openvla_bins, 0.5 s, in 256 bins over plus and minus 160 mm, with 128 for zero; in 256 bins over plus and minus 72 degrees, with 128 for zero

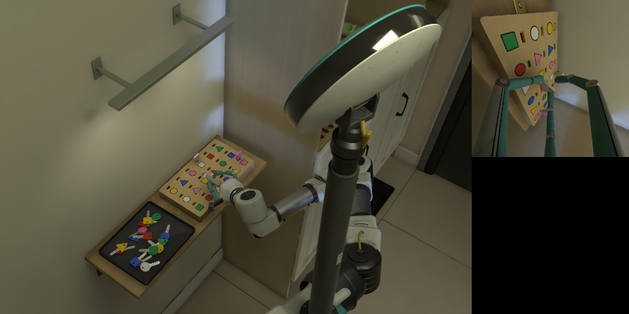R -86 70 1862, -45 -24 86, 10 -97 -22, 30, tips 0 -23 199, 15 9 199, -20 13 200. Base. Camera 1514, 3 -67 -74

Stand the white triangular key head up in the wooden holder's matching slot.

128 135 135 128 128 128 22 128 128 128 128 128 128 128 128 128 128 128 128
